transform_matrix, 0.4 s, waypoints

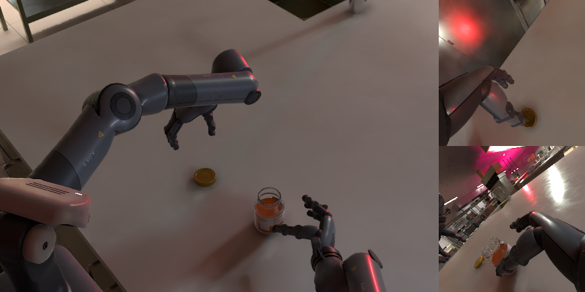R 636 108 83, -9 97 -22, 100 9 -2, 92, tips 17 -8 123, 28 99 126, 6 102 125, -18 102 121. L 607 438 138, 1 0 -100, 87 -49 0, 79, tips 17 1 124, 28 -94 125, 6 -94 124, -17 -94 121. Camera -39 -511 1153, 45 58 -68, 76 -65 -5
right matrix: -0.002 0.996 -0.089 0.636 0.223 0.087 0.971 0.108 0.975 -0.018 -0.222 0.083; gripper: 0.092; thumb: 0.017 -0.008 0.123; index: 0.028 0.099 0.126; middle: 0.006 0.102 0.125; ring: -0.018 0.102 0.121
left matrix: 0.495 0.869 0.005 0.607 0.869 -0.495 0.000 0.438 0.003 0.004 -1.000 0.138; gripper: 0.079; thumb: 0.017 0.001 0.124; index: 0.028 -0.094 0.125; middle: 0.006 -0.094 0.124; ring: -0.017 -0.094 0.121

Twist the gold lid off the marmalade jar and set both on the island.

right matrix: -0.003 0.996 -0.093 0.638 0.223 0.091 0.971 0.081 0.975 -0.018 -0.222 0.100; gripper: 0.093; index: 0.028 0.102 0.125; ring: -0.018 0.101 0.121
left gripper: 0.078; ring: -0.016 -0.094 0.121
